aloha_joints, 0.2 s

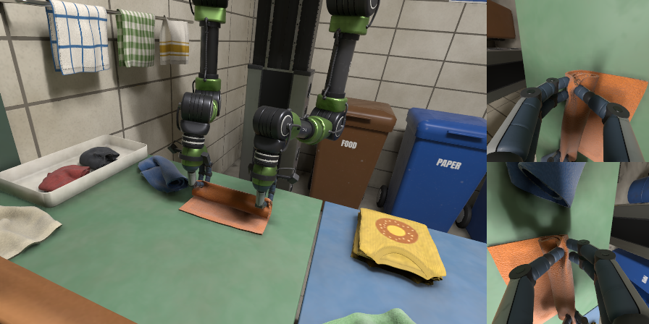R joints -23 -5 112 -5 -95 -158, 361 -86 856, -44 0 -90, -90 0 44, 3, tips 0 -14 145, 12 5 148, -12 7 148. L joints -18 -7 114 -4 -94 -163, 360 117 854, -44 0 -90, 90 0 -44, 6, tips 0 18 145, 12 -5 147, -12 -5 147. Torso joints 656. Base. Camera 1011 264 1273, -86 -29 -43, -36 93 8
[-0.320, -0.121, 1.990, -0.075, -1.638, -2.837, 0.05, 0.000, 0.018, 0.145, 0.012, -0.005, 0.147, -0.012, -0.005, 0.147, -0.404, -0.088, 1.963, -0.093, -1.654, -2.750, 0.03, 0.000, -0.014, 0.145, 0.012, 0.005, 0.148, -0.012, 0.007, 0.148, 0.656, 0.000, 0.000, 0.000]

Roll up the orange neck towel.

[-0.282, -0.003, 1.843, -0.013, -1.802, -2.865, 0.00, 0.000, 0.007, 0.141, 0.012, 0.006, 0.143, -0.012, 0.003, 0.143, -0.356, 0.020, 1.823, -0.014, -1.801, -2.784, 0.00, 0.000, -0.004, 0.141, 0.012, -0.004, 0.143, -0.012, -0.004, 0.143, 0.656, 0.000, 0.000, 0.000]
